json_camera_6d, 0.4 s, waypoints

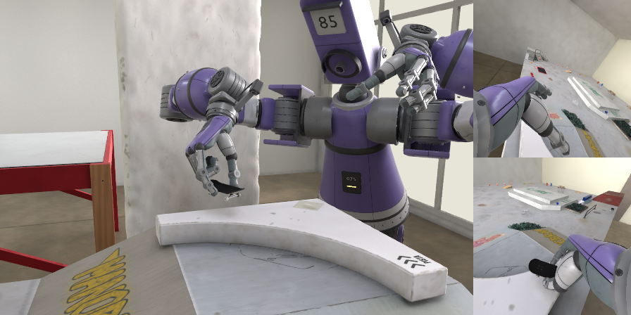R -25 52 724, 32 94 -14, -78 18 -60, 17, tips 15 24 124, 15 70 125, 6 43 68, -10 41 60. L 219 -99 618, -79 58 -22, -36 -14 92, 96, tips 15 12 123, 21 -106 124, 4 -106 125, -13 -107 122. Camera 366, 0 -98 -19
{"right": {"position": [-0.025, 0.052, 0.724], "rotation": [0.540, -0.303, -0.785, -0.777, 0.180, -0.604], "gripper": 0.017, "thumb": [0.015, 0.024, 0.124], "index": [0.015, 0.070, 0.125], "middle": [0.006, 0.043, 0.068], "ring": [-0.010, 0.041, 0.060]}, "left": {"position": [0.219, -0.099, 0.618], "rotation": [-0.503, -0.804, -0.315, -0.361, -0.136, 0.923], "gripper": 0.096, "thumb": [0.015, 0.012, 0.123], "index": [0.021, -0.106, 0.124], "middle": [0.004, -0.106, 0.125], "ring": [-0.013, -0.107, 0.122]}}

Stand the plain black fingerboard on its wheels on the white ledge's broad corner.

{"right": {"position": [0.088, 0.053, 0.738], "rotation": [0.657, -0.306, -0.689, -0.692, 0.118, -0.713], "gripper": 0.002, "thumb": [0.015, 0.028, 0.123], "index": [0.015, 0.066, 0.124], "middle": [0.006, 0.043, 0.069], "ring": [-0.010, 0.041, 0.060]}, "left": {"position": [0.219, -0.099, 0.618], "rotation": [-0.503, -0.805, -0.315, -0.361, -0.135, 0.923], "gripper": 0.096, "thumb": [0.015, 0.012, 0.123], "index": [0.021, -0.106, 0.124], "middle": [0.004, -0.106, 0.125], "ring": [-0.013, -0.107, 0.122]}}
